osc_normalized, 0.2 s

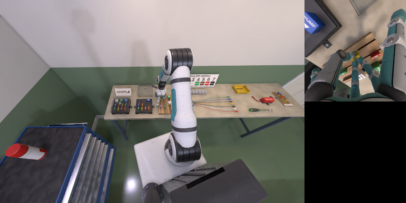R 578 -121 910, 0 0 -100, -32 -95 0, 4, tips 0 -11 146, 109 -35 133, 6 7 147, -6 8 146, -109 -36 132. Base. Camera 12 162 1723, 55 -19 -81, -33 -94 0

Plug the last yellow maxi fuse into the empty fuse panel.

[-0.021, 0.125, 0.166, 0.000, 0.000, 0.000, 0.64, 0.000, 0.026, -0.034, -0.032, 0.009, 0.024, -0.012, -0.020, -0.030, 0.016, -0.021, -0.030, 0.020, 0.007, 0.018, 0.000, 0.000, 0.000]
